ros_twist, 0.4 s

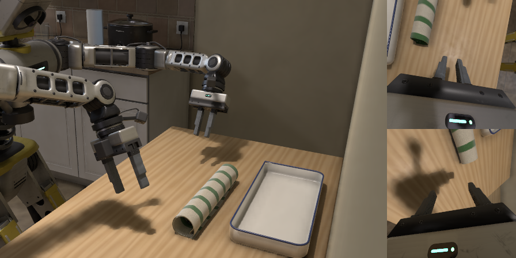R 478 -251 100, 43 -20 -88, 80 -37 47, 77. L 569 96 106, -10 -52 -85, -98 19 0, 22. Base. Camera 770 -1007 541, -19 92 -35, 98 22 4

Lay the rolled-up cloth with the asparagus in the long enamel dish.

right_twist: {linear: {x: 0.002, y: 0.002, z: 0.001}, angular: {x: 0.00, y: 0.00, z: 0.00}}
right_gripper: {position: 0.077}
left_twist: {linear: {x: 0.000, y: 0.003, z: 0.002}, angular: {x: 0.00, y: 0.00, z: 0.00}}
left_gripper: {position: 0.022}
cmd_vel: {linear: {x: 0.175, y: 0.014}, angular: {z: 0.396}}
